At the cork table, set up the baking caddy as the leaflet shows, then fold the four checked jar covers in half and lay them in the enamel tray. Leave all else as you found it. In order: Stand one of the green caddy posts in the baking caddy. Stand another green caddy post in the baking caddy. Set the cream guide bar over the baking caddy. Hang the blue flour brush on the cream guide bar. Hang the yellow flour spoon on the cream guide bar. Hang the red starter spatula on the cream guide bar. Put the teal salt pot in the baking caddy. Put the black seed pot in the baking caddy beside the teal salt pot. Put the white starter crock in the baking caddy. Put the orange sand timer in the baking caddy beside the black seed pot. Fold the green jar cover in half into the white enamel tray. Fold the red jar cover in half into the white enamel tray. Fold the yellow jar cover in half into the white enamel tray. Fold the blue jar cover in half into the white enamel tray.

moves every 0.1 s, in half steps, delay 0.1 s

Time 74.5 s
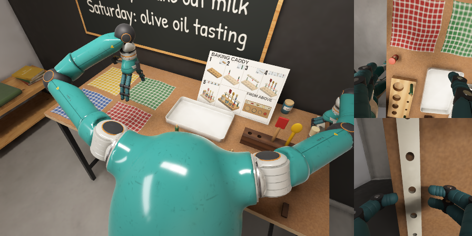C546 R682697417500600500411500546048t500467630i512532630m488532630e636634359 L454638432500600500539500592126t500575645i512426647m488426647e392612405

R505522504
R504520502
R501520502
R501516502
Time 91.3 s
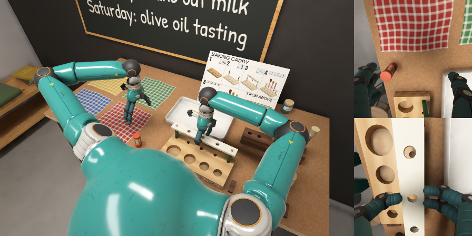C546 R530680395500600497552503585033t500474629i512524631m488524630e589625352 L456671427500600500558500582126t500575645i512426647m488426647e384611406

R500506500
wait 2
Rt500506498i500496499m500495498
R502502499t500502500i500498500m500498500
Rt500499500i500501500m500501500
R500502500t500498500i500502500m500502500
Rt500497500i500503500m500503500
Rt500496500i500504500m500504500
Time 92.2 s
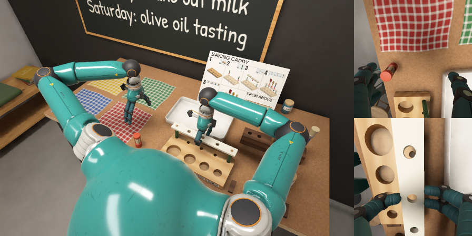C546 R530680395500600497552503585037t500472629i512526631m488525630e589626352 L456671427500600500558500582126t500575645i512426647m488426647e384611406

Rt500495501i500506500m500506501
Rt500497500
R500498500
R500496500
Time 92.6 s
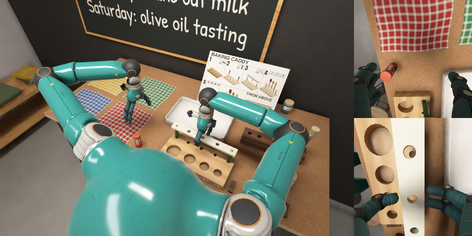C546 R530681395500600497552503585047t500467629i512531631m488531630e589626352 L456671427500600500558500582126t500575645i512426647m488426647e384611406

R500492500
R500482500
R500470500
R502460499
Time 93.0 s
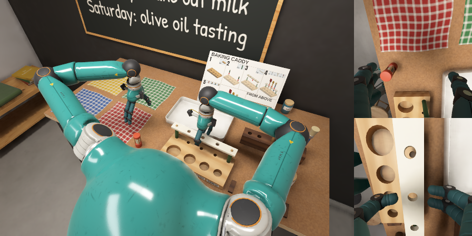C546 R530678395500600497552503585048t500467629i512532631m488532631e589624352 L456671427500600500558500582126t500575645i512426647m488426647e384611406

R506456501500498500500
R517456499
R534456499
R555456496500498500500
